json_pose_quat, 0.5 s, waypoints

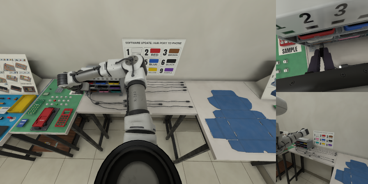R 736 362 86, 51 0 -86, 1 -100 0, 11. Base. Head 0 49. Camera 248 0 618, 66 0 -75, 0 -100 0
{"arm": {"position": [0.736, 0.362, 0.086], "rotation": [0.000, -0.964, -0.006, -0.266], "gripper": 0.011}, "base": [0.000, 0.000, 0.000], "head": [-0.002, 0.850]}

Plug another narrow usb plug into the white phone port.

{"arm": {"position": [0.740, 0.364, 0.080], "rotation": [-0.004, -0.964, 0.010, -0.265], "gripper": 0.000}, "head": [-0.004, 0.850]}
